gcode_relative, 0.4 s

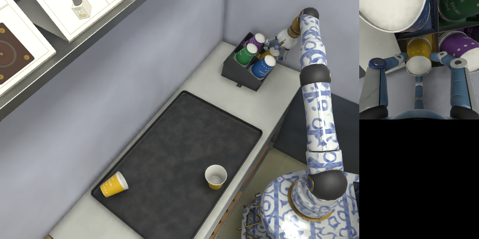R 195 -668 137, 35 -18 -92, 34 -89 30, 53, tips 0 -35 147, 30 17 146, -29 17 146. Base. Camera 399 397 1111, 15 -54 -83, -98 -16 -7

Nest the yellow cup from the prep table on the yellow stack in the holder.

G91 G1 X1.4 Y-1.1 Z-4.0 A0.0 B0.0 C0.0 S62.8
M100 (thumb) 0.0 -6.1 0.3
M100 (index) 4.8 3.9 0.2
M100 (middle) -6.5 2.3 0.3
